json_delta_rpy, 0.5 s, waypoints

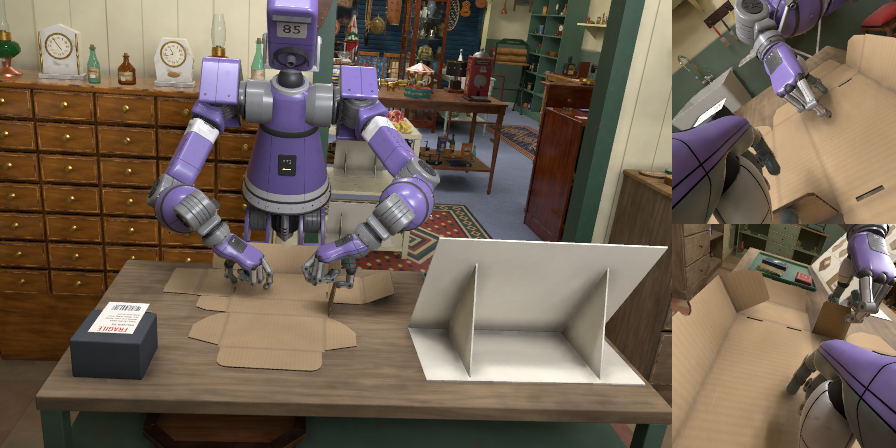R 476 -69 12, -26 8 -96, 31 95 0, 42, tips 16 8 119, 15 87 120, 6 43 74, -10 40 66. L 574 103 54, 1 -13 -99, -7 99 -13, 24, tips 18 -20 106, 16 -74 108, 6 -44 75, -10 -40 66. Base. Camera 1776 22 630, -94 7 -33, 5 100 7

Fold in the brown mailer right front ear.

{"right": {"position": {"x": -1.2, "y": -0.3, "z": 26.1}, "rotation": {"roll": 0.0, "pitch": 0.3, "yaw": -0.1}, "grip": 0.45, "thumb": {"thumb_x": -0.7, "thumb_y": -1.0, "thumb_z": 0.0}, "index": {"index_x": -0.1, "index_y": 0.5, "index_z": 0.4}, "middle": {"middle_x": 0.0, "middle_y": 0.0, "middle_z": -0.7}, "ring": {"ring_x": 0.0, "ring_y": -0.8, "ring_z": -0.5}}, "left": {"position": {"x": -16.4, "y": 6.1, "z": 28.5}, "rotation": {"roll": 2.5, "pitch": 0.5, "yaw": 0.0}, "thumb": {"thumb_x": -1.4, "thumb_y": -0.2, "thumb_z": -0.5}, "index": {"index_x": -0.2, "index_y": -0.3, "index_z": -0.5}, "middle": {"middle_x": 0.8, "middle_y": 0.0, "middle_z": 0.1}, "ring": {"ring_x": 0.8, "ring_y": 0.0, "ring_z": -0.4}}, "base": {"forward": 0.0, "left": 0.1, "turn_left": 0.0}}
